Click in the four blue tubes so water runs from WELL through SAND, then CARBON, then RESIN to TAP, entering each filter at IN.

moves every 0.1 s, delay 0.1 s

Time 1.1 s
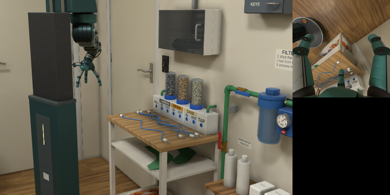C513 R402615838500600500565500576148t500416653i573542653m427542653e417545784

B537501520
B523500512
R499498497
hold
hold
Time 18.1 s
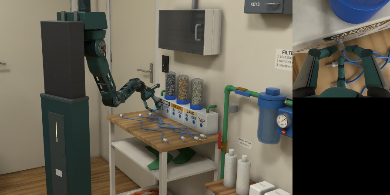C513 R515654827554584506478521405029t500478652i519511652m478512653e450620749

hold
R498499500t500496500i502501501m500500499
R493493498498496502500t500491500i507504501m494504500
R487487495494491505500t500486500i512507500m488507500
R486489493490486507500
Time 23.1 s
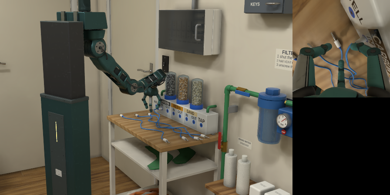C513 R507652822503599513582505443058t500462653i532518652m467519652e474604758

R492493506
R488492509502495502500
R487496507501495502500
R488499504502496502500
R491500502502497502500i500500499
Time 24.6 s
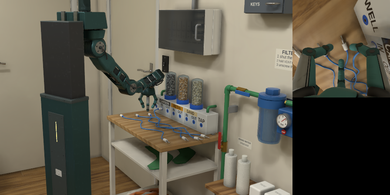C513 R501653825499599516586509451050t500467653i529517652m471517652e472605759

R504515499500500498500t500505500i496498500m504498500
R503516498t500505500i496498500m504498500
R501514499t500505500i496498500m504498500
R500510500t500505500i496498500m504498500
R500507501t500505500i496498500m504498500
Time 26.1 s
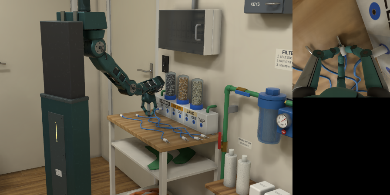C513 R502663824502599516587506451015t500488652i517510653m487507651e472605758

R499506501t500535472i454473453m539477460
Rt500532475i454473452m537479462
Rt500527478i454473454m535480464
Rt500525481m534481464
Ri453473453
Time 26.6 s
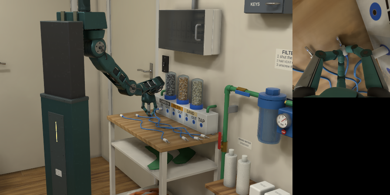C513 R502663824502599516587506451006t500496647i519511652m493504647e472605758

hold
R500505500499499501500
Rt501524481i452474452
Rt501524482i452474452
R499504500499501500500t501524482i452474452
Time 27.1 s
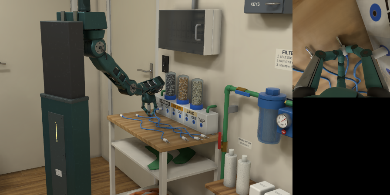C513 R502663825502599516587506451006t500496647i519511652m493504647e472605758

R497499502498506500500t501524482i452475452
R496493505497511500500t501524482i451475451
R495488506495519499500t502524483i451475451
R493487505494525498500t502524483i451475451
R492489504494529497500t502523483i451475451
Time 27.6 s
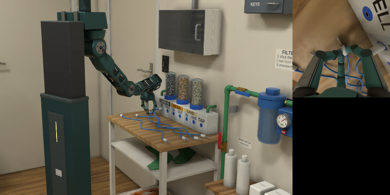C513 R501660826506599510576502434006t500496648i519511652m493504647e469607758

R493491505495530498500t502523483i451476450
R493493505497530498500t502523483i451476450
R494495506499530499500t502523483i450476450
R493495507502530499500t502523483i450476449
R493494510504529499500t502523483i450476449
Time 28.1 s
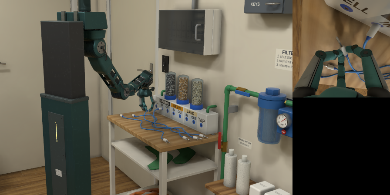C513 R498657828511599499532496405006t500496648i519511652m493504648e462611758

R493495511505529499500t503523484i450477449
R494495513507529500500t503522484i450477449
R495496512508526500500t503522484i450477449
R496497511508522500500t503522484i450477448
R498498508506517500500t503522484i449477448
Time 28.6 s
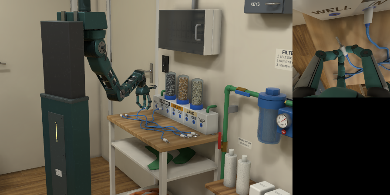C513 R495654834512599505483507402006t500496648i519511652m493504648e455614758

R500500506504512500500t503522485i449478448
R500501503502507499500t503522485i449478448
Rt503521485i449478447
Rt504521485i449478447
Rt504521485i449478447
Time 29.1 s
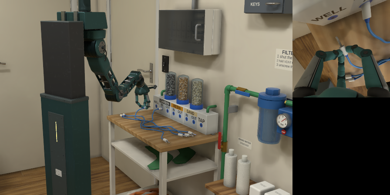C513 R495654837514599508469512406006t500496648i519511652m493504648e453615758

Rt504521485i449478446
R500503500499499500500t504520486i449478446
R500510499498495500500t504520486i449479446
R501516499498491500500t504520487i449479446
R501519499498489499500t504520487i449479446
R501518499498490499500t504519487i448479446
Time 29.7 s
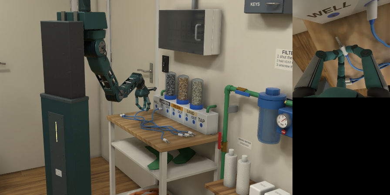C513 R495658836514599507477510403006t500496648i518511652m493504648e453615757

R500514499499492499500t504519487i448479445
R500509499500495500500t504519487i448479445
Rt504519487i448479445
Rt504519487i448479445
Rt504519487i448479445
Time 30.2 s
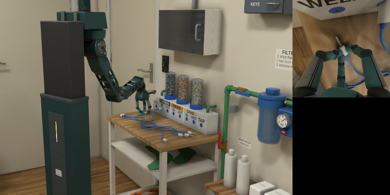C513 R495663836514599507487509401006t500496648i518511652m493504648e454615756

R500501500499500500500t504519487i448479445
Rt504519487i448479445
Rt504519487i448479445
Rt503517489i451477450m530483470
R500500500t501507496i475489486m514492490
R500498500t500499500i500500501m500500501
R500498500t500499500i501500500m499500500
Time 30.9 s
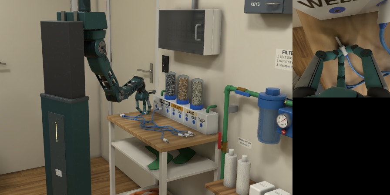C513 R495663836514599507487508401006t500495649i519511653m493504648e454615757

R500498501t500498500i501500500m499501500
R500498500t500498500i500500499m499501499
R500498500t500495500i502501499m497502500
Rt500483502i506504499m490506502
R500499500t500479502i507504498m489506503
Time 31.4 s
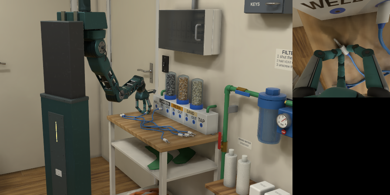C513 R495662836514599506487508401013t500491649i522513653m490506648e454615757

R500499500t500485502i504503499m490506503
Rt500495501i499500500
Rt500501501
Ri496498501m498501501
R500500500500499500500i496498500
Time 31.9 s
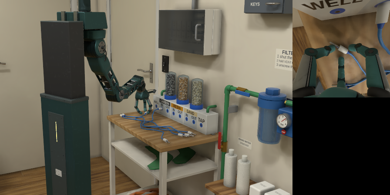C513 R495662836514599506487508401038t500473652i526515652m479512652e454615757

R500500499500494500500
R500500498500489500500
R500500498500485500500
R501500498500484500500
R500500498500484500500
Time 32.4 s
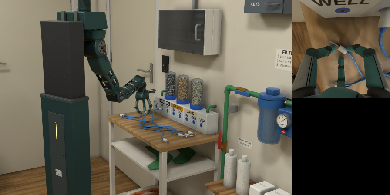C513 R495662836514599508500508400036t500474652i523513652m478513652e455615756

R500500497500484500500
R500500498500484500500
R500499498500484500500
R500499498500489500500
R500500499
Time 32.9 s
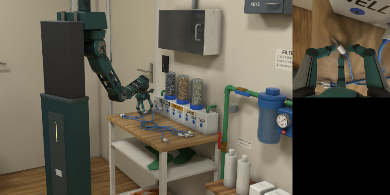C513 R495662835511599512529508405036t500474652i523513652m478513652e458614756

hold
hold
hold
R500500499500494500500t500502500i498499500m502499500
R500501498499488500500t500504500i496498500m504498500
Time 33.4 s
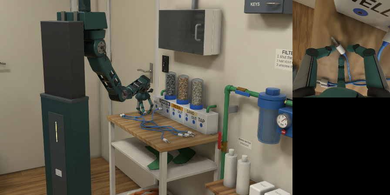C513 R495662834511599512533508406035t500474652i523513652m478513652e459614756

R501502499t500504500i496498500
R501503499500496500500t500504500i496498500m504498500
R500503500t500502500i496498500m504498500
R500504500t500499500i496498500m504498500
R500505500i496497500m503498500
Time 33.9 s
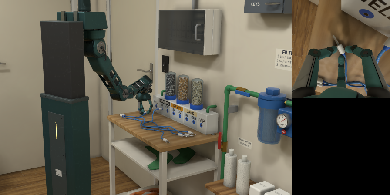C513 R495662834509599513544508410023t500479652i517510653m484510652e460613756

R500506500i496497500m503498501
R500506500i499500500
Rm499500501
R500507501t500515493i480488487m516491490
Rt500530483i463479470m532482473
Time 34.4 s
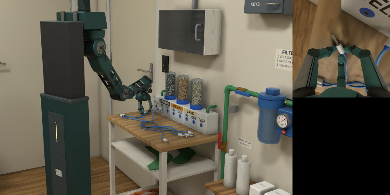C513 R495663834509599513544508410020t500478652i516509653m487507651e460613756

Rt500537473i455474452m540477457
Rt500531478i455474454m538478460
Rt500525481i454473453m533481464
Rt500523483
hold
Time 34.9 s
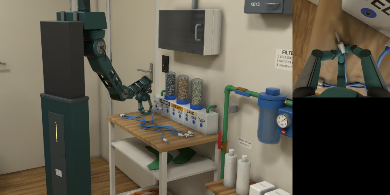C513 R495663834510599513544508410005t500492645i517510652m495503647e460613756

hold
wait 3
R501495499499506501500
R501485499498512501500
R500481500498517501500t500522484i454473455m531482467
R499483499498519501500t500517489i458476464m527485475
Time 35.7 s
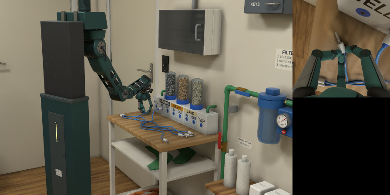C513 R495661834510599511536507407005t500492645i517510653m495503647e459613756

R498487500499520501500
R498490501500521500500t500521485i454474457m530482469
R499494502501521500500t500524482i452472451m533481463
R499495504502521500500
R499496505503521500500m533481463
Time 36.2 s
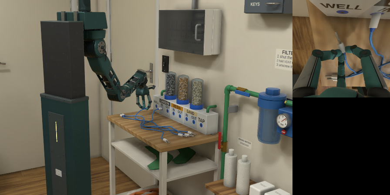C513 R495655834512599506501506400005t500492646i517510653m496503647e456614757

R499497506503520500500
R500499505503516500500
R501501504503512500500
R501502502502507500500t500520486i455474459m530483470
Rt500515490i460477467m525486477
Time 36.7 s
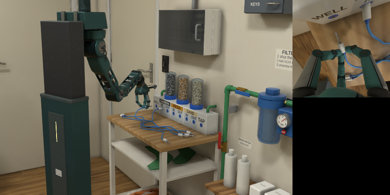C513 R495654836513599507471511405005t500492646i517510653m496503647e453615758

Rt500515491i460477469m524486479
Rt500516489i458476465m526485476
Rt500522485i454473456m531482468
R503499500504501503500t500525481i451472450m534480462
R506499501508502506500
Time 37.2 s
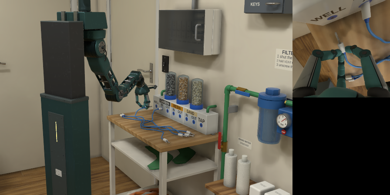C513 R495654836514599508469512406005t500492646i517510653m496503648e453615758

R508498501510502508500
R508498501511502509500t500523483i452473453m532481465
R508498501511502508500m532481464
R508499501510502507500t500525481i451472450m534481462
R509499503507501505500
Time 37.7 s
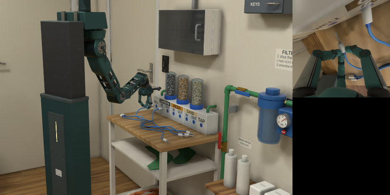C513 R498653837501597524463523410005t500493646i517510653m496502648e456616753

R510500505
R509500506
R507500505
R506500503
R505500502
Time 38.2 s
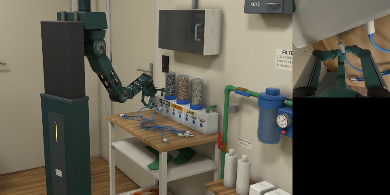C513 R502653840497595530461526412005t500493646i517510653m496502648e460614754

R504499502t500521485i454474458m530483469
Rt500517489i458476465m526485475
Rt500515490i460477468m524486478
hold
hold
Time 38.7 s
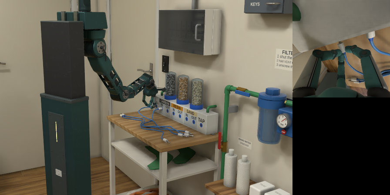C513 R504653841497595530461526412005t500492646i517510653m496502648e461614755

R501500501t500517489i458476465m527485475
R503500502
R505499503502501496500
R506499503504502492500t500519487i456475462m528484472
R506499503506502490500t500522483i453473455m532482466
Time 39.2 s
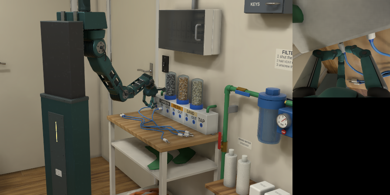C513 R504653841500595531462529412005t500493647i517510653m496503648e461613755

R506498504507503488500t500525480i450471449m534480461
R506499504508503486500
R507498504509504485500t500525480
R511497506509504486500
R514497508507503487500
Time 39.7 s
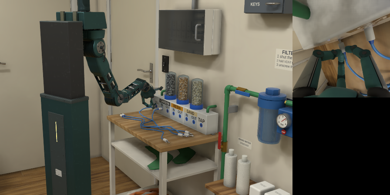C513 R506654842521589541464546419005t500493646i517510653m496503648e454619749

R517497510505502491500
R520497511
hold
hold
R515497508t500524481
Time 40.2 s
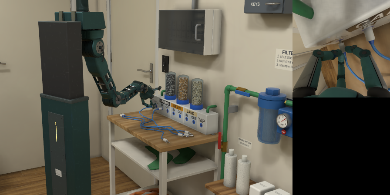C513 R507653843528585544466552422004t500495645i517510654m496502648e452620748

R502499500t500522483i450471448
R499499499
R497499498
R497499497
R496499498m535480460
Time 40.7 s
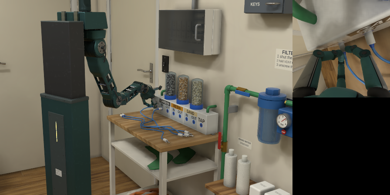C513 R508653843530584545466553422004t500494645i517510654m495503648e451621747

R496499499
hold
hold
R497499500i452472451m534480461
R498499500t500515490i459476464m526485474
